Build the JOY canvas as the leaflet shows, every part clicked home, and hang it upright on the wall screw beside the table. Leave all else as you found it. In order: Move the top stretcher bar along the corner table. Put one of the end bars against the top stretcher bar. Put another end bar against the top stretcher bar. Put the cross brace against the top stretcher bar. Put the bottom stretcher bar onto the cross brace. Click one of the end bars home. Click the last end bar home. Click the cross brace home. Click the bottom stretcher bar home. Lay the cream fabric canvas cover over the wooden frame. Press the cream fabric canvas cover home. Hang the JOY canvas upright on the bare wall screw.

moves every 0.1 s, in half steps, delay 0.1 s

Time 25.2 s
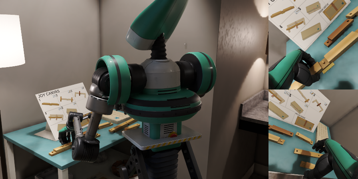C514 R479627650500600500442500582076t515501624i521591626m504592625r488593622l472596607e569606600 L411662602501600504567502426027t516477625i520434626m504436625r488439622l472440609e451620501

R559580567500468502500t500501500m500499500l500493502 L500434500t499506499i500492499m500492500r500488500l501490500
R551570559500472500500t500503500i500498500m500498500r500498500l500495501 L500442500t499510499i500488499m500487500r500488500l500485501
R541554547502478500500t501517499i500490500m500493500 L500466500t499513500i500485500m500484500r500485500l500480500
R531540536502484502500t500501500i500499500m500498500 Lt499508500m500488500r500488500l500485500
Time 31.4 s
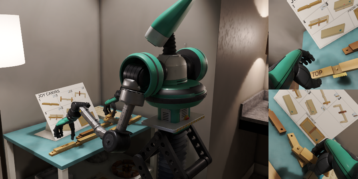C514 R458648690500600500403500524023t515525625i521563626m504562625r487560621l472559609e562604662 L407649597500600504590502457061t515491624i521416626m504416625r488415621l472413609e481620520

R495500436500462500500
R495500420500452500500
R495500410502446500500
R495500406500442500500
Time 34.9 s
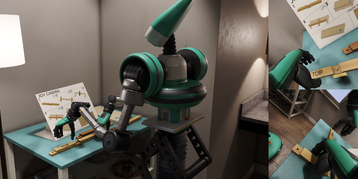C514 R455660630502600499446500416023t515525625i521563626m504562625r487560621l472559609e548606653 L407649597500600504590502457061t515491624i521416626m504416625r488415621l472413609e481620520

R496504500
R500506500
R502506500
R504506500
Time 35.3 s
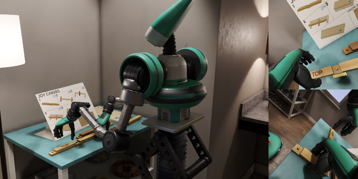C514 R454660630502600499446500416023t515525625i521563626m504562625r487560621l472559609e547606652 L407649598500600504590502457061t515491624i521416626m504416625r488415621l472413609e481620520

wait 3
Rt500509498i500495499m500498499r500499500
Rt501500500i500499500m500499500r500499500
Rt500499500i500501500m500501500r500501500l500501500
Rt500499500i500502500m500502500r500502500l500502500
Rt500499500i500502500m500503500r500503500l500503500
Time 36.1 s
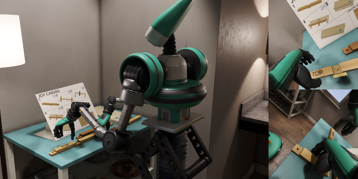C514 R455661630502600499446500416026t515522625i521565626m503563625r487561622l472559609e547606652 L407649597500600504590502457061t515491624i521416626m504416625r488415621l472413609e481620520

Rt500498500i500503500m500503500r500503500l500504500
Rt500494499i500509499m500509500r500510500l500512500
Rt500490499i500513499m500514500r500514500l498518500
Rt500487500i500516500m500516500r501518500l500517500
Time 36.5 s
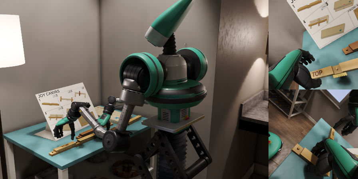C514 R455662630502600499446500416034t515520625i521569626m503568625r487566622l472566610e547606652 L407649598500600504590502457061t515491624i521416626m504416625r488415621l472413609e481620520

Rt500492500i500510500l501512500
Rt500497500r500507500
Rm501502500l501504499
Rr500501500
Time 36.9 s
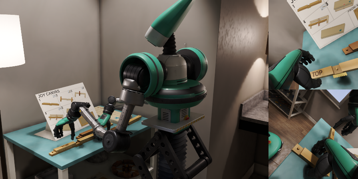C514 R455662630502600499446500416060t515509624i521584625m503583625r488584622l472584610e547606652 L407649598500600504590502457061t515491624i521416626m504416625r488415621l472413609e481620520

Rl500502500
hold
hold
R500484500
R500458500
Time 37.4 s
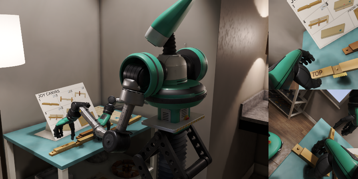C514 R455662630502600499446500416060t515509624i521584625m504584625r488585622l473587609e547606652 L407649598500600504590502457061t515491624i521416626m504416625r488415621l472413609e481620520

R502438520502504502500 L508500514500502500500
R507432554502510500500 L521498540500506500500
R513444590500516500500 L537498569498510500500
R518464612498520500500 L550498595498516500500
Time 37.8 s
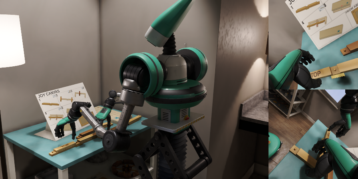C514 R455651634501600500444501417060t515509624i521584625m504584625r488585622l473587609e549604656 L409649601500600504590502456061t515491624i521416626m504416625r488415621l472413609e481620522

R520480624500522500500 L558500611498518500500e491498560
R520486628500524500500 L562498617498518500500e475492558
R520486628500524500500 L562498617500518500500e463484557
R518486626500524500500 L562500617500520500500e457476559
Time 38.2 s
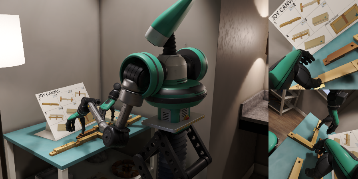C514 R459645659501600500432500427060t515509624i521584625m504584625r488585622l473587609e554600664 L420649622500600502584501446061t515491624i521416626m504416625r488415621l472413609e478619534

R518484628502524500500 L564498619500520500500e447464563
R520486628502524500500 L564498619500520500500e441454569
R520486626502524500500 L562500617500518500500e449448579
R520486626502524500500 L560500617500518500500e479454592
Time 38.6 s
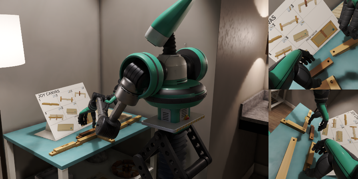C514 R462643685501600499420500440060t515509624i521584625m504584625r488585622l473587609e555594669 L432649647500600501576501434061t515491624i521416626m504416625r488415621l472413609e468613547

R518486618502522502500 L558498611500518500500
R518488606502520500500 L556498601500518500500
R513488588502516500500 L547496585500514500500e523464576
R509490568502512500500 L537498565500510500500e511462558
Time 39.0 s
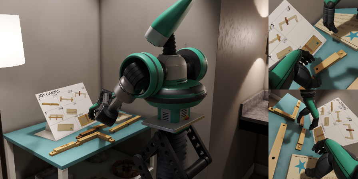C514 R465640706500600499413499451060t515509624i521584625m504584625r488585622l473587609e550586673 L442649667500600500568500427061t515491624i521416626m504416625r488415621l472413609e467604566

R505494542502508500500 L523498542502506500500e503470536
R502496518 Le500488514
L502498504
hold
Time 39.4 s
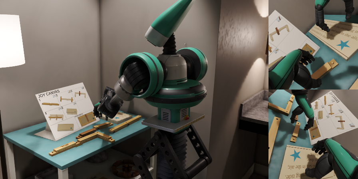C514 R467639719500600499409500458060t515509624i521584625m504584625r488585622l473587609e545579674 L448649679500600500563500422061t515491624i521416626m504416625r488415621l472413609e469598575

hold
L500530502500502500500t500494500i500504500m500505500r500505500l501505500e494494502
L498560502e492488506
L496566500t500494500i500505500m500505500r500505500l500505500e494488508
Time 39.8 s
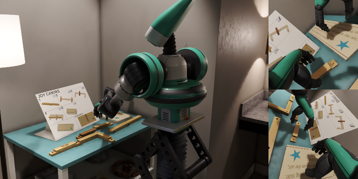C514 R467639719500600500409500459060t515509624i521584625m504584625r488585622l473587609e545580674 L449650680500600500562500422058t515490624i521417626m504417625r488416621l472415609e468598575

L498552500t500496500i500505500m500505500r500505500l500505500e498490508
L500532500t500496500i500505500m500505500r500505500l500505500e498492506
L500518500t500496500i500506500m500505500r500505500l500505500e498494504
Lt500496500i500506500m500505500r500505500l500505500
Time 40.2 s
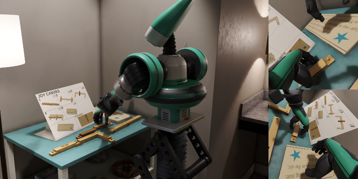C514 R467639719500600500409500459060t515509624i521584625m504584625r488585622l473587609e545580674 L448661680500600500562500422046t515484624i521423626m504423625r488423621l473421609e468595577

Lt500496500i500506500m500505500r500505500l500505500
Lt499497500i500506500m500505500r500505500l500505500
Lt499496500i500506500m500505500r500505500l500505500
Lt500496500i500506500m500505500r500505500l500505500
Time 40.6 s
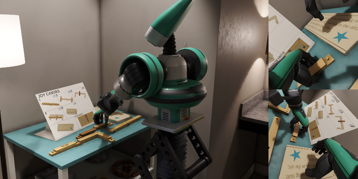C514 R467639719500600500409500459060t515509624i521584625m504584625r488585622l473587609e545580674 L448663680500600500562500422033t515479624i521431626m504430625r488430621l472429609e467595577

Lt500496500i500506500m500505500r500505500l500505500
Lt500501500i500501500m500505500r500505500l500505500
Lt500501500m500505500r500505500l500505500
L500500498m500505500r500505500l500505500
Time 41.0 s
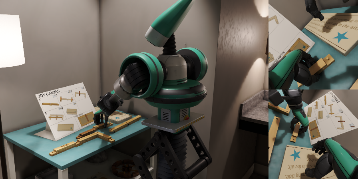C514 R467639719500600500409500459060t515509624i521584625m504584625r488585622l473587609e545580674 L448662680500600500562500422026t515477625i521435626m504437625r488436621l472435609e467595577

Lt501494499i500505499m500500499r500505500l500504500
Lt501487498i499508498m500500499
Lt501483496i499509497m500501498r500501500
Lm500503499r500502499
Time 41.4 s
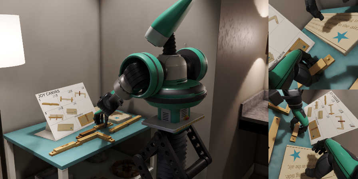C514 R467639719500600500409500459060t515509624i521584625m504584625r488585622l473587609e545580674 L448663680500600500562500422025t515477624i521437626m504438625r487441622l472441609e467595577

Lt501484496i500510497m500504499r500503499l500501500
L500494500
L500472500t500485497e480486496
L498446496500502500500m500503499e464482487
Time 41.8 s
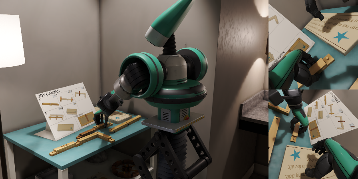C514 R467639719500600500409500458060t515509624i521584625m504584625r488585622l473587609e545580674 L448662680500600500562500422023t516476624i521437626m504438625r487441622l472441609e467595577

L488432470500510500500e441490457
L477436440500522500500e429500425
L463460409500534500500e428510395
L456484391500542498500
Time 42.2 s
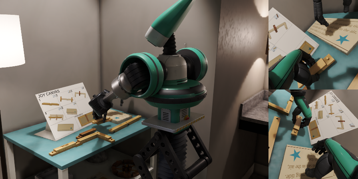C514 R467639719500600500409500458060t515509624i521584625m504584625r488585622l473587609e545580674 L447652676499600500559501419024t515476625i521437626m504439625r487441622l472442609e457593568

L452498381498544498500
R500500500 L452500381498544498500
L452500381498546498500
L452500381500546498500
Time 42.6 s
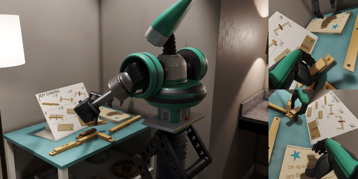C514 R467639719500600500409500458060t515509624i521584625m504584625r488585622l473587609e545580674 L437649651499600500530500405024t515476625i521437625m504439625r487441622l472442609e445593543

L450498383500544500500
L452500381500544500500
L450500381500544498500t499484496i499509498r501503499
L450500381500546498500
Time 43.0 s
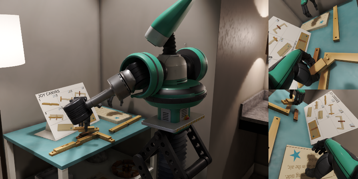C514 R467639719500600500409500458060t515509624i521584625m504584625r488585622l473587609e545579674 L429649630499600500503500400024t515476625i521437625m504439625r487441622l472442609e440586521

L450500383500546498500
L452500383500544500500
L450500381500544500500
L450500381500544500500
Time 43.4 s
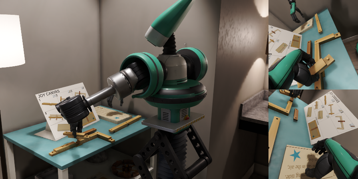C514 R467639719500600500409500459060t515509624i521584625m504584625r488585622l473587609e545580674 L419649603499600501467500405024t515476625i521437626m504438625r488441622l472442609e440580507

L450500383500546498500e502476472
L452502387498544498500
L456512401498538500500
L467526421500530500500
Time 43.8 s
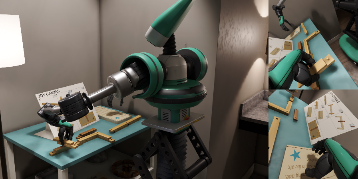C514 R467639719500600500409500459060t515509624i521584625m504584625r488585622l473587609e545580674 L409649579499600501440500420024t515476625i521437626m504438625r488441622l472442609e441575500

L481540452500518500500
L492544480
L498530496498502500500
hold
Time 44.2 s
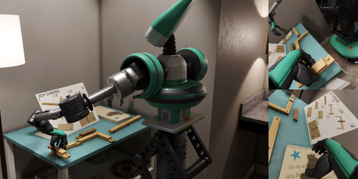C514 R467639719500600500409500459060t515509624i521584625m504584625r488585622l473587609e545580674 L405655568500600501429501429024t515476625i521437626m504438625r488441622l472442609e441578501

L500500500
hold
L502500500
L506498502498502498500
L510498506496504496500
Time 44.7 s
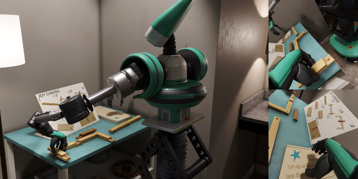C514 R467639719500600500409500459060t515509624i521584625m504584625r488585622l473587609e545580674 L405657568500600501429500430024t515476625i521437626m504438625r488441622l472442609e441578502

hold
hold
hold
L498506498
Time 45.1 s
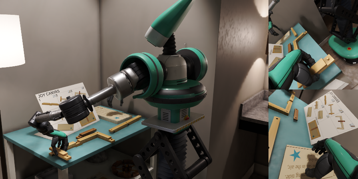C514 R467639719500600500409500458060t515509624i521584625m504584625r488585622l473587609e545580674 L406657569501600499428500431024t515476625i521437626m504438625r488441622l472442609e441579503

L496512498
L496514498
L498512500
L500508502
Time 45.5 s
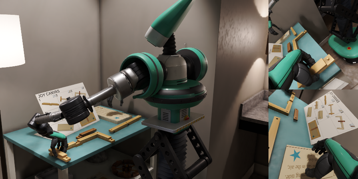C514 R467639719500600500409500458060t515509624i521584625m504584625r488585622l473587609e545580674 L405660568502600499428500431024t515476625i521437626m504438625r488441622l472442609e441580504

L500504506
L500502506
L500502506
L500504502
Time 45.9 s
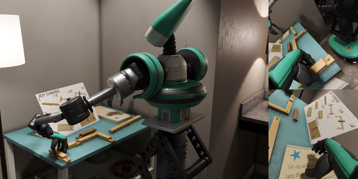C514 R467639719500600500409500458060t515509624i521584625m504584625r488585622l473587609e545580674 L405661569501600499428500431024t515476624i521437626m504438625r488441622l472442609e441581505

L500506500t499484496i500510497m500502500
L500506498
L502506498
hold
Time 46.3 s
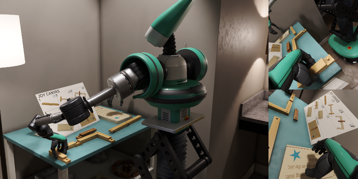C514 R467639719500600500409500458060t515509624i521584625m504584625r488585622l473587609e545580674 L405662569502600499428500431024t514476624i521437626m504438626r488441622l472442609e441581506

hold
R486502476500508500500t500503500i500497500m500497500r500497500l500498500 Lt499488497i500507498
R471506450500518500500t500506500i500495500m500495500r500495500l500496500 Lt500496499i500502499m500501499r500501500
R459512423500528500500i500495500m500495500r500495500l500496500 Lt500501500i500499500m500499500r500499500l500499500
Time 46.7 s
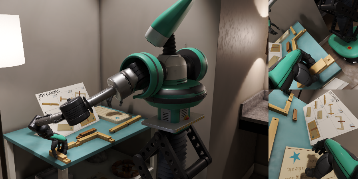C514 R466639718500600500408500460059t515510624i521583625m504584625r488584622l473586610e546581674 L405662569501600499428500431024t514476624i521437626m504438626r488441622l472442609e441581506

R449512407500534500500t500505500i500495500m500495500r500495500l500496500 L500496498t500501500i500498500m500498500r500498500l500498500
R440512391500538502500t500504500i500496500m500495500r500496500l500496500 L500474498t500501500i500498500m500497500r500498500l500497500
R436512389500540502500t500502500i500499500m500499500l500496500e514538474 L500446498500496500500t500502500i500498500m500497500r500497500l500497500
R436514387498540502500t501507499i500496499m500498499 L500426490500482500500t500504500i500494500m500493500r500493500l500493500
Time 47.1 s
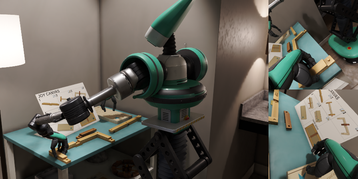C514 R454642697500600501401501486045t515517624i521576625m504576625r488577622l473580610e554593670 L405659569501600499428500431028t514479625i521435626m504436625r488439622l472439609e441581505

R438514387498540502500t500501500i500499500m500499500 L502420480500468500500t500508500i500488500m500488500r500484500l500486500
R438514387500542502500t500505500i500497500m500497500 L504436470500454500500t501512500i500485500m500484500r500487500l501483501
R438512387500542500500t500498501i500501501m500500501 L505456468502446500500t501511500i500487500m500486500r500485500l500482500
R436512389500540500500m500501500 L505468464502442500500t501505500r500490499l500489499
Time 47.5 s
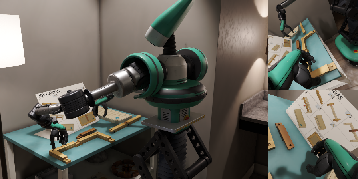C514 R442645674500600500401500515038t515521624i521574625m504574625r488576622l473578610e551600662 L406645565501600499447500415053t515489625i521421626m504421626r488424622l472422610e443570493

R438514393500540500500 L503470466502442500500t500500499m500497500l500494499
R444514403500536500500t500499500 L503474468500446500500t500499500i500499499
R453512415500532500500 L506478474500454500500t500499500
R463508435502526500500 L504482480500464502500
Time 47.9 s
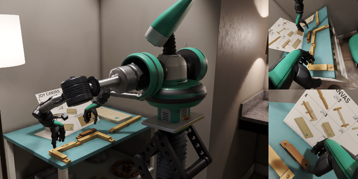C514 R430647652500600499409500541042t515519625i521575626m504576625r488576622l473578610e539604649 L407639558501600500484500401061t515491624i521416625m504416626r488415621l472413609e449555481

R473504450502520500500e466490473 L502484484500474502500
R486502474 L502492490500486500500
hold
R500502500
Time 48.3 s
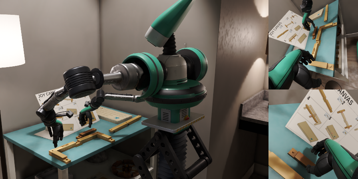C514 R425648644500600501414500551042t515518625i521575626m504576625r488576622l473578610e532602642 L407637555500600500500500400060t515491624i521416625m504415626r488415621l472413609e452547478

hold
R500504500
R500528498e500498500
R498552498e496494502
R498560500e496496502
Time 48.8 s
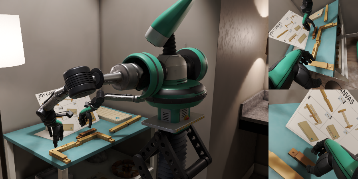C514 R425650644500600500414500551042t515518625i521575626m504576625r488576622l473578610e532602642 L407637555500600500500500400060t515491624i521416625m504415626r488415621l472413609e452547478

R500550502e496496502
R500532500e496496504
R500516502e498492506
hold
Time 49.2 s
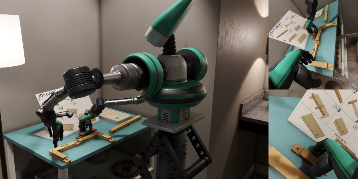C514 R425661644500600500414500551042t515518625i521575626m504576625r488576622l473578610e531601642 L407637556500600500500500400060t515491624i521416625m504415626r488415621l472413609e452547478

hold
hold
Rt500503500i500495500m500497500r500497500l500499500
Rt500506500i500493500m500495500r500495500l500497500
Ri500493499r500495500l500497500
